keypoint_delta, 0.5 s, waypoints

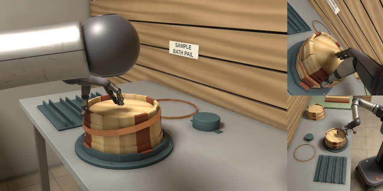R -113 259 744, 15 98 9, 83 -18 53, 81, tips 10 -13 102, 17 88 105, 3 90 105, -10 90 102. Base. Camera 380, 0 29 96, 100 0 0

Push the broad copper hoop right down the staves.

R614481552448484505475522451t502502502i500502500m500500500r500499500 B500500500
